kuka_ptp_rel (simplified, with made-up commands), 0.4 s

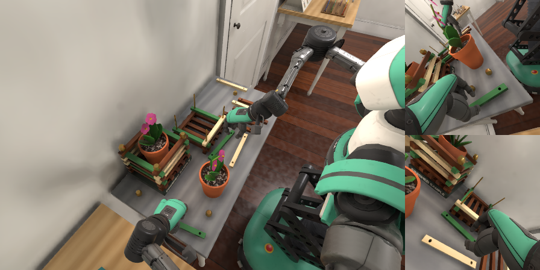R joints 108 22 -98 118 55 -82 92, 446 52 887, 0 -1 -100, 99 16 0, 11, tips 15 28 124, 15 65 126, 6 43 73, -10 40 66, -21 39 59. L joints 70 94 -71 98 128 -69 -82, 409 414 841, -1 0 -100, -25 97 0, 11, tips 15 -29 124, 15 -65 125, 6 -43 74, -10 -40 66, -21 -39 60. Torso joints 188. Base. Camera 242 513 1514, 37 -49 -79, -80 -60 0

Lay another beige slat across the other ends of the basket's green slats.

R: PTP_REL {A1 -3.18, A2 -0.08, A3 -3.94, A4 4.78, A5 -6.25, A6 -0.49, A7 5.83}
R: GRIP(11.2)
L: GRIP(10.9)
